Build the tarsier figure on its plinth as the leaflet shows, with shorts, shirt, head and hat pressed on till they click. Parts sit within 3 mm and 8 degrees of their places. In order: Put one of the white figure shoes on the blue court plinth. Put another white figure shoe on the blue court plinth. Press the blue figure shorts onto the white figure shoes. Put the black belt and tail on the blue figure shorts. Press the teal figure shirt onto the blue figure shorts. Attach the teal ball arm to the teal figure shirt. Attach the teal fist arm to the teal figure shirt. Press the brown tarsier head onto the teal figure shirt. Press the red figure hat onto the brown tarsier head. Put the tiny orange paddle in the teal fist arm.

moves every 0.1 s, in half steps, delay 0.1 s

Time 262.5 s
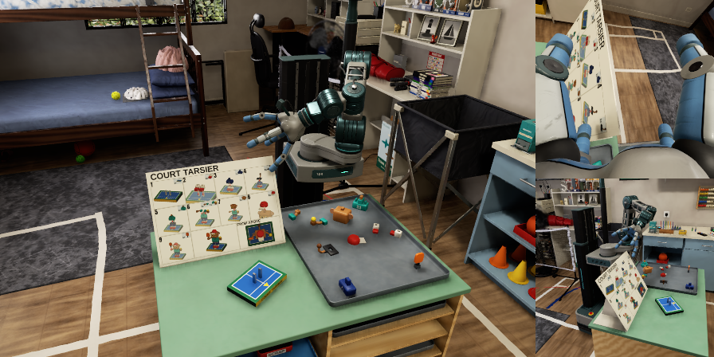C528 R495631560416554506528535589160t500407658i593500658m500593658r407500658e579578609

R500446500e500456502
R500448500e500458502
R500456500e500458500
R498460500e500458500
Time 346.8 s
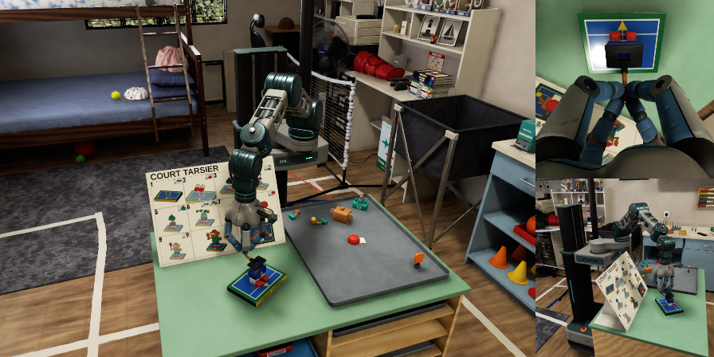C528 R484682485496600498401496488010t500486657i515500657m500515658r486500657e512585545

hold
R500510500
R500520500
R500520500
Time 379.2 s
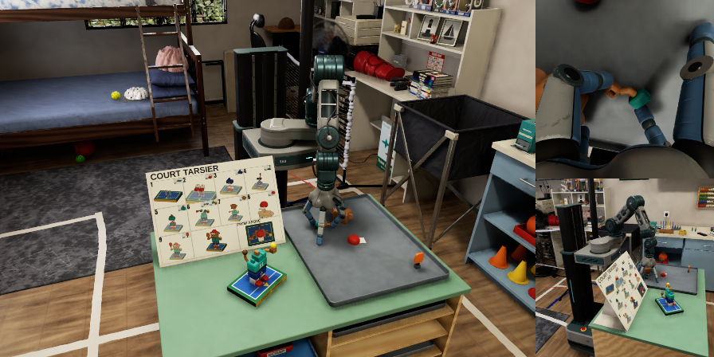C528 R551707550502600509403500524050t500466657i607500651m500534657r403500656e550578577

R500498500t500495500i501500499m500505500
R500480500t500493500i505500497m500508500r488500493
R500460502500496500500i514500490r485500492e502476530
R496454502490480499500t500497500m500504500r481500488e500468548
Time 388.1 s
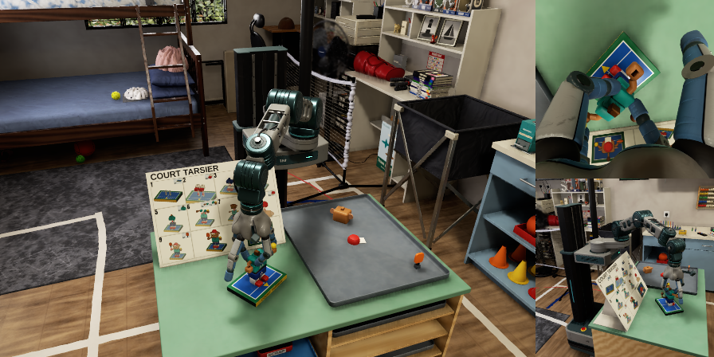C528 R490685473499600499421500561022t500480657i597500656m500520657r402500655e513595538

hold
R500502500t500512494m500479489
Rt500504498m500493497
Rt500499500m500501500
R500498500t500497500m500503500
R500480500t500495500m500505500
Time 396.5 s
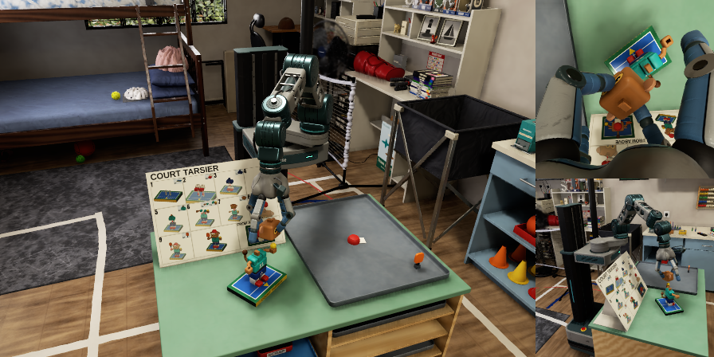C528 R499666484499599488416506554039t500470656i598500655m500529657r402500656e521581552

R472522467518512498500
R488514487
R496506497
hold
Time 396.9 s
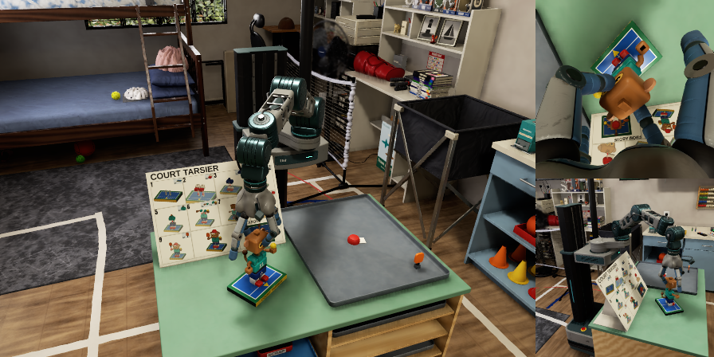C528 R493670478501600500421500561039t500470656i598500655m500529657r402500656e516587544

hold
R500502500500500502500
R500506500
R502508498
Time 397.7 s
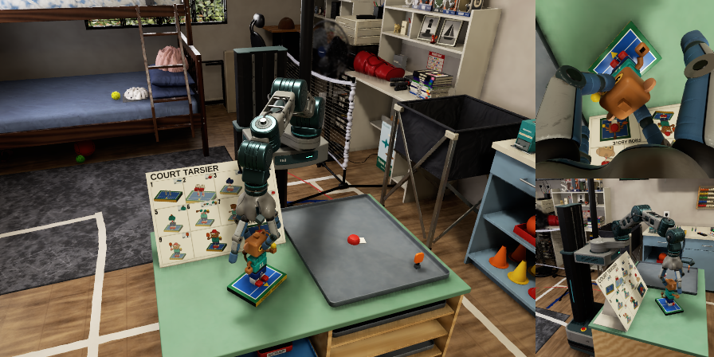C528 R493673478499600500421499561039t500470656i598500655m500529657r402500656e517588543

hold
hold
hold
R500510500
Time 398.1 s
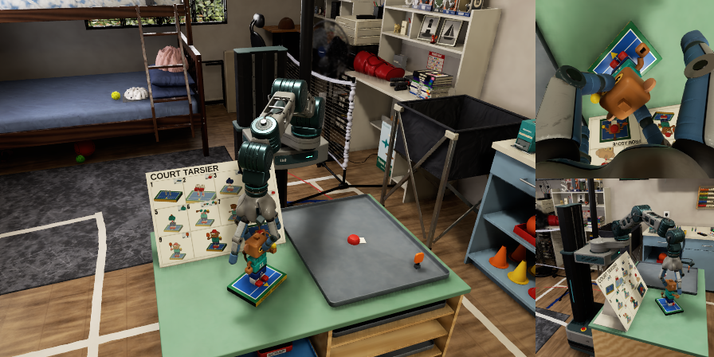C528 R493673478499600500421499561039t500470656i598500655m500529657r402500656e517588543

R500518500
R500524500
R500522500
R500520500
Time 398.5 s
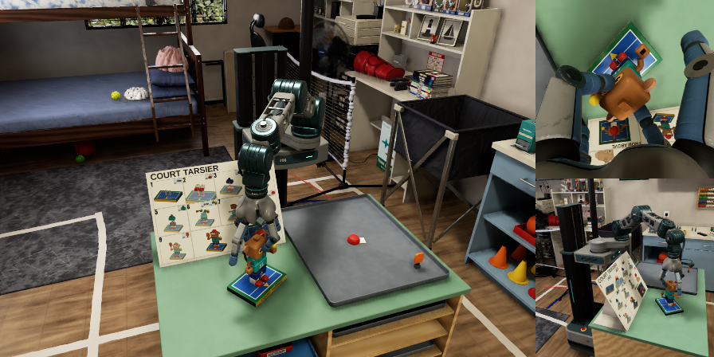C528 R493675478499600499421499561039t500470656i598500655m500528657r402500656e517589543

hold
hold
R500512500
hold
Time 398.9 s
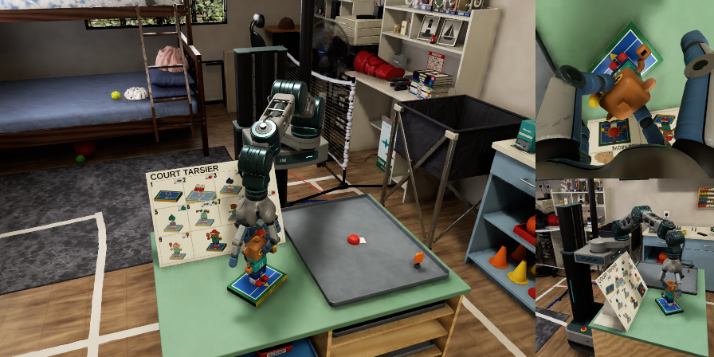C528 R493676478499600500421499561039t500470656i598500655m500529656r402500656e517589542

R500504500
R500498500
R500498500
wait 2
R500500500t500511496m500481492
R500502500t500501500m500501500
R500500500t500498500m500502500
R500492500t500496500m500504500
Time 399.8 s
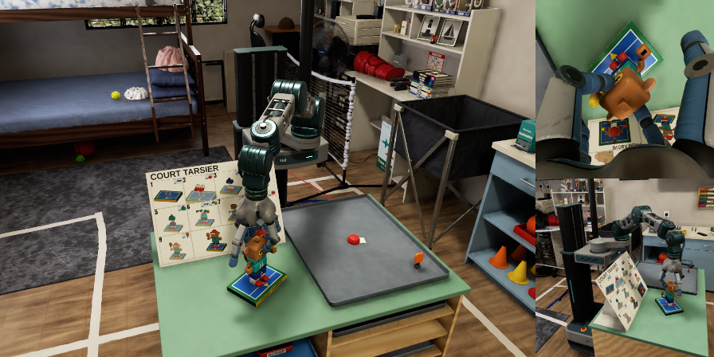C528 R493675478499600500421499561042t500469656i598500655m500530657r402500656e517589543

R500474500t500494500i508500496m500506500r493500496
R502458504498498500500t500493501i514500492m500507500r485500491
R520456516488488500500t500496501i519500489m500505500r480500487
R542462533474476501500i517500489r484500489
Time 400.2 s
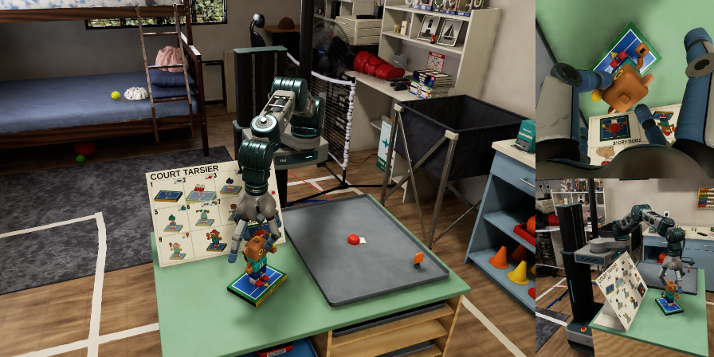C528 R493669478499600498420500560055t500463657i606500651m500537657r393500651e519584547

R561474549468460506500i513500490r488500491
R567488556469448508500i508500493r492500494
R569500554473440509500e548462597
R569504554477438513500r497500497
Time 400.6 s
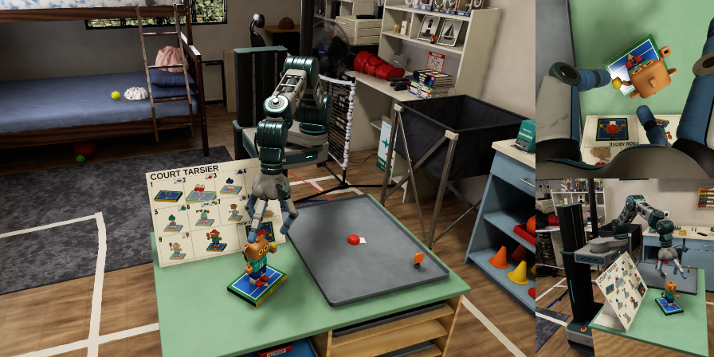C528 R506665487499597475405507530057t500462657i622500640m500538657r378500640e530573568

R571504556484438514500
R571508556490436515500
R571510554496436517500
R573512553498436516500
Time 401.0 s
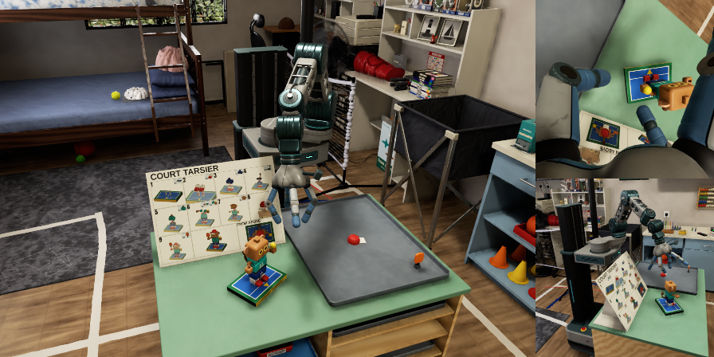C528 R522666499503594465402497483057t500462657i623500639m500538657r376500638e538568582

R571514554500436518500
R571516554500434518500
R571516552500434516500
R571520554498436514500e521502536
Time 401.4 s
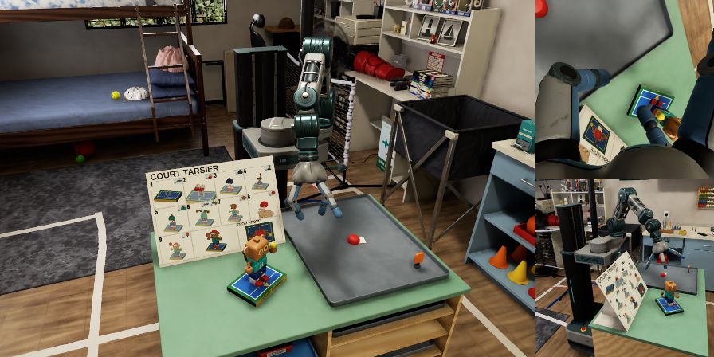C528 R538669510507594466423484438057t500462657i623500639m500538657r376500638e543565590

R571522554498436512500
R573524555498436512500
R573530553496436513500
R573536555496436513500
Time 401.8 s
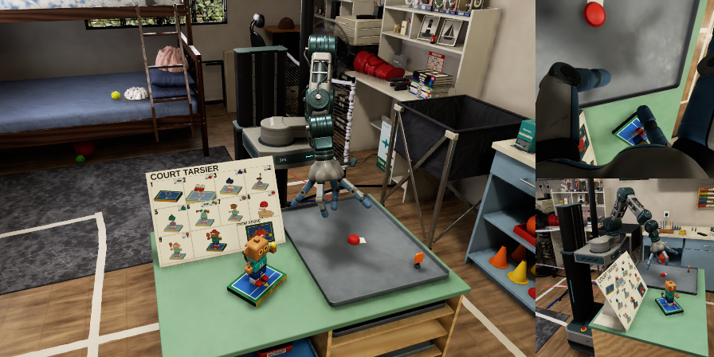C528 R554674522514594469462476411057t500462657i623500639m500538657r376500638e548565596

R571544556493442511500
R567552550493450511500
R547550534497468506500
R527542519498488502500
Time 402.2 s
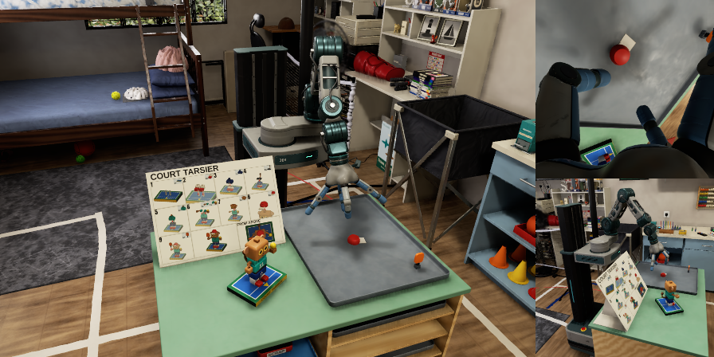C528 R568684533518594472503471404057t500462657i623500639m500538657r376500638e553568597

R509526507500498500500
R502510504
hold
hold
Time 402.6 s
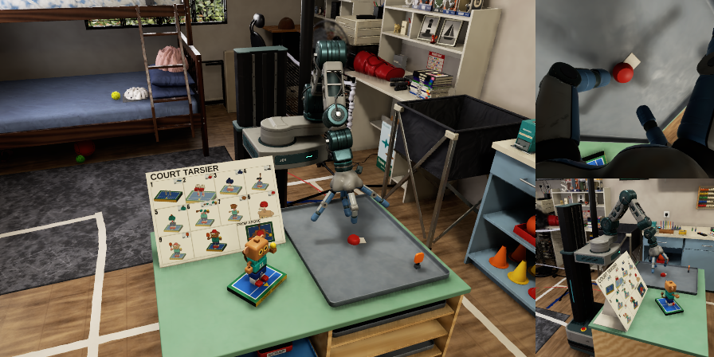C528 R571689535518594472505470405057t500462657i623500639m500538657r376500638e553570595

hold
hold
R500498498
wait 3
R505514489511500509500
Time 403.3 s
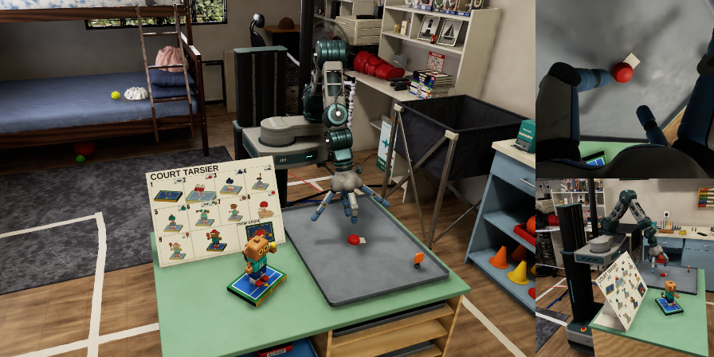C528 R571689534518594472505470405057t500462657i623500639m500538657r376500638e553570595

R512530480524500515500
R517538474531500520500
R515540476531500520500
R512546482524500515500e531556442
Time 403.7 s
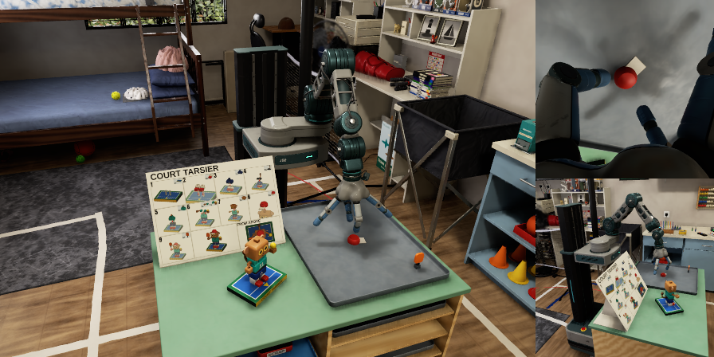C528 R573696530505600492508491401057t500462657i623500639m500538657r376500638e561577582

R508552487518500512500
R505546493509500507500
R502534498
R498518498
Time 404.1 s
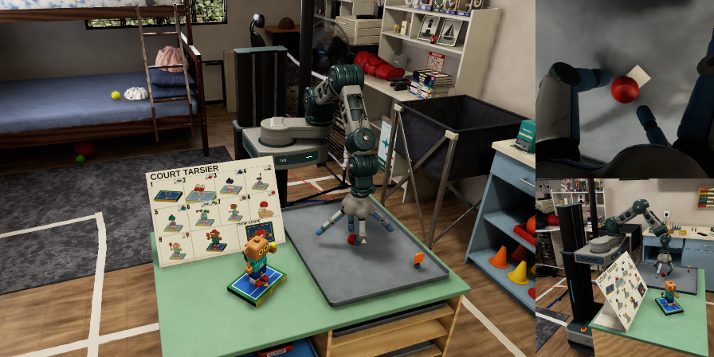C528 R574706529500600500508500400057t500462657i623500639m500538657r376500638e564586575

hold
hold
hold
R500504500t500504500m500496500
R502508500
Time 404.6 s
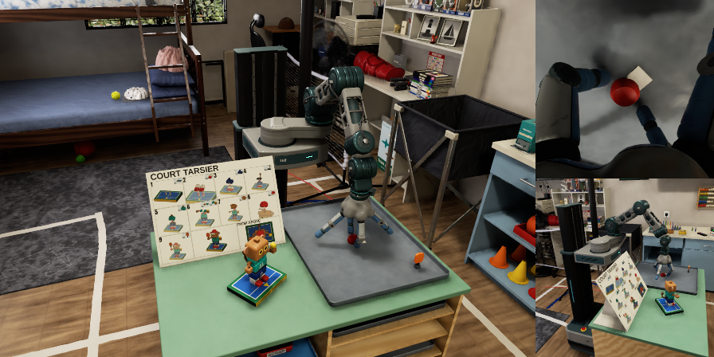C528 R574707529500600500508500400056t500463657i623500639m500538657r376500638e564587574

Rt500504500
Rt500504500m500496500
Rt500504500m500496500
Rt500504500m500496500
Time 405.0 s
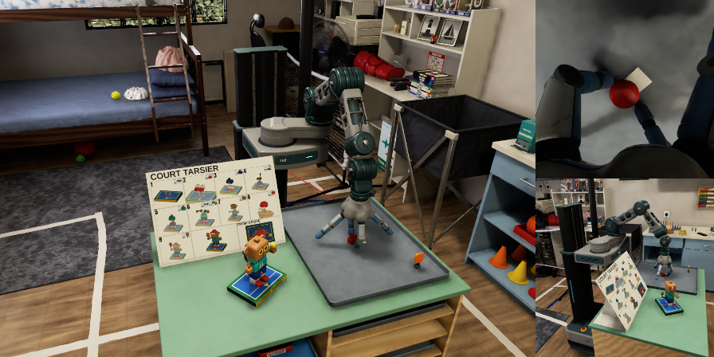C528 R574708528500600500508500400046t500468657i623500639m500533657r376500638e564587574

Rt500504500m500496500
R498498500t500504500m500496500
R498480500t500504500m500496500
R498456498t500501499m500498499
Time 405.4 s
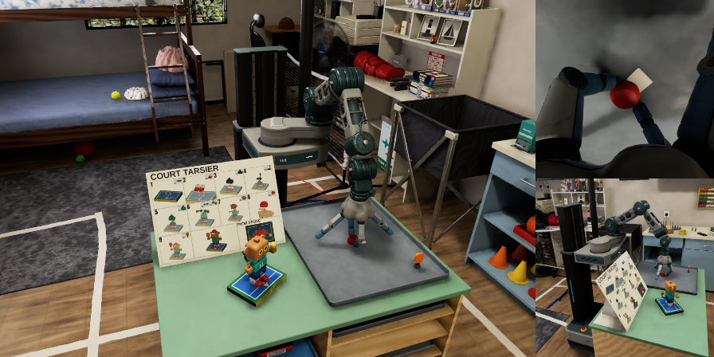C528 R574706529500600500508500400039t500472658i623500639m500530658r376500638e564586575

R489432493494502497500t500503498i497500502m500493497r502500501
R474420487489504491500t500506497i493500506m500488495r505500505
R457418475482508488500t500507497r507500506
R441422467476512487500i493500505r507500505
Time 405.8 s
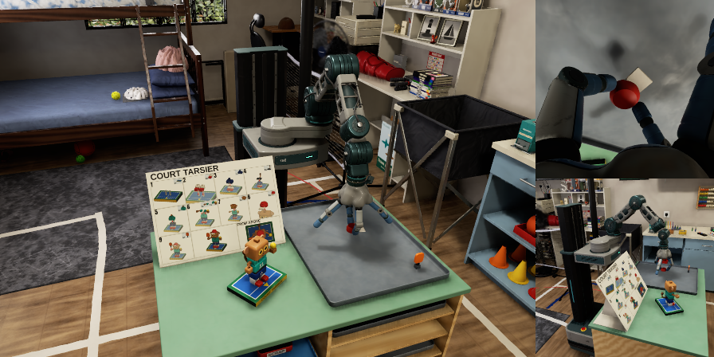C528 R569690525505599491505491401037t500472657i618500643m500528657r380500642e558575582

R433432460474516487500i493500505r507500505
R426440457476520489500i493500505r507500505e455474528
R421448451481522490500i493500505r507500505e458484519
R419454450485522494500i493500505r507500505
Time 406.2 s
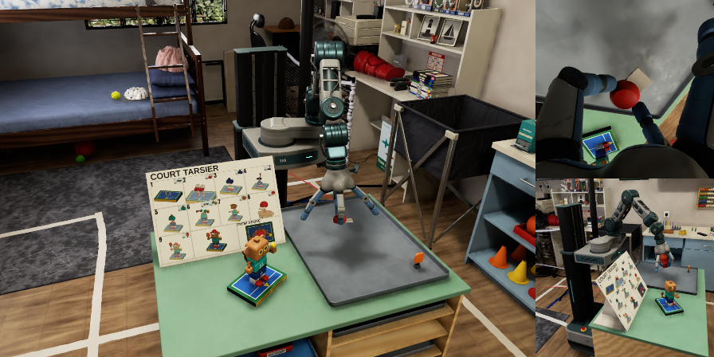C528 R554677516511596473490474404037t500472656i611500648m500528657r388500648e548569589

R417458448489524495500i493500504r507500505
R414464444494524499500i493500504r507500504
R414468444498524498500i493500504r506500503
R414470444498524498500i493500504
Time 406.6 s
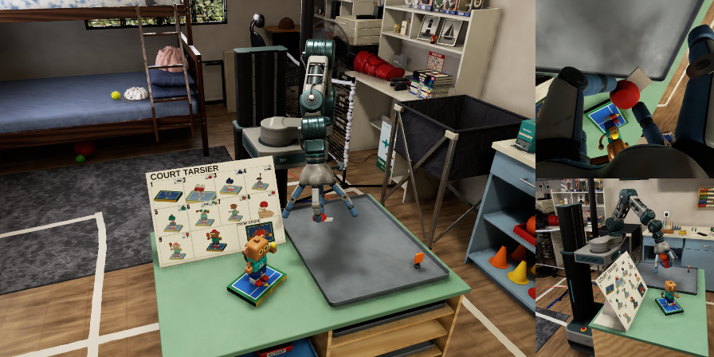C528 R535668504507594466472469409037t500472656i603500653m500528657r397500653e542568585

R414474444500524498500r504500502
R412476444502524500500r505500502
R412480442506526499500e465522446
R414482442514524498500e462534436
